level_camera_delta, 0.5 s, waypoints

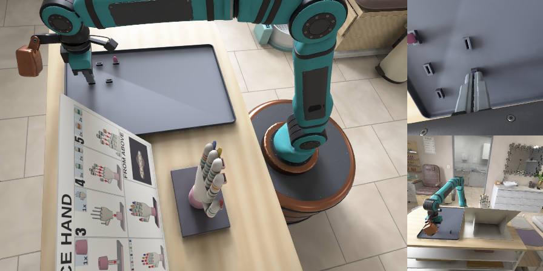R -252 658 523, 0 100 0, 22 0 -97, 1. Camera 692, 11 88 47, 99 -12 0

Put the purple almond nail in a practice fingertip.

R505445494500501500499
